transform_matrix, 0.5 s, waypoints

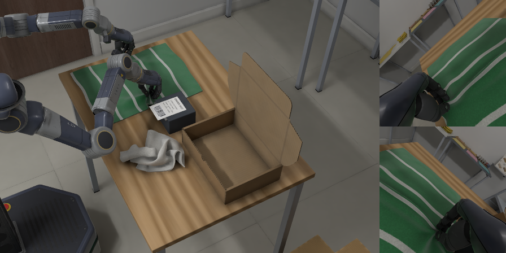R 594 -25 39, 0 0 -100, 100 4 0, 1, tips 14 34 124, 20 50 126, 5 50 125, -12 47 122, -27 49 109. L 599 223 39, -1 0 -100, -100 9 1, 1, tips 15 -38 124, 22 -54 126, 4 -54 125, -13 -48 122, -27 -50 109. Base. Camera 77 -1299 1380, 32 58 -75, 88 -47 0
right matrix: -0.045 0.999 -0.004 0.594 0.999 0.045 0.003 -0.025 0.003 -0.004 -1.000 0.039; gripper: 0.001; thumb: 0.014 0.034 0.124; index: 0.020 0.050 0.126; middle: 0.005 0.050 0.125; ring: -0.012 0.047 0.122; little: -0.027 0.049 0.109
left matrix: -0.088 -0.996 -0.008 0.599 -0.996 0.088 0.004 0.223 -0.003 0.008 -1.000 0.039; gripper: 0.001; thumb: 0.015 -0.038 0.124; index: 0.022 -0.054 0.126; middle: 0.004 -0.054 0.125; ring: -0.013 -0.048 0.122; little: -0.027 -0.050 0.109
base: 0.000 0.000 0.000

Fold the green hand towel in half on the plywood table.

right matrix: -0.117 0.991 0.059 0.612 0.993 0.117 0.013 -0.022 0.006 0.060 -0.998 0.103; thumb: 0.018 0.059 0.114; index: 0.019 0.033 0.118; middle: 0.005 0.042 0.121
left matrix: -0.019 -0.998 0.059 0.598 -1.000 0.020 0.012 0.225 -0.013 -0.059 -0.998 0.104; gripper: 0.000; thumb: 0.018 -0.064 0.113; index: 0.020 -0.039 0.120; middle: 0.004 -0.047 0.122; ring: -0.012 -0.048 0.121
